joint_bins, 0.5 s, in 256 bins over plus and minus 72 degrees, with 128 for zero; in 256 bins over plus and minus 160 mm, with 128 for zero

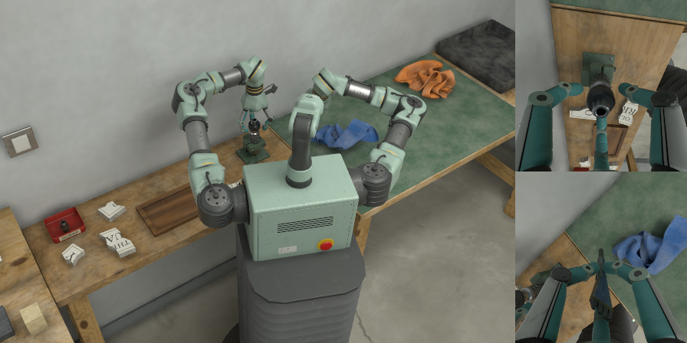R joints 87 42 -75 111 -149 110 -11, 572 -192 177, 46 3 -89, -66 -65 -37, 7, tips 0 -11 146, 10 6 146, -10 6 146. L joints 105 9 -106 74 -102 99 -90, 560 19 158, 0 0 -100, -51 -86 0, 60, tips 0 37 146, 33 -20 146, -33 -18 146. Torso joints 362. Base. Camera -965 295 1478, 69 -13 -71, -18 -98 0

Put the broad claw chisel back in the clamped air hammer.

149 115 125 107 145 146 114 0 128 128 128 128 128 128 128 128 128 138 130 129 129 131 135 123 108 128 128 128 128 128 128 128 128 128 128 128 128 128
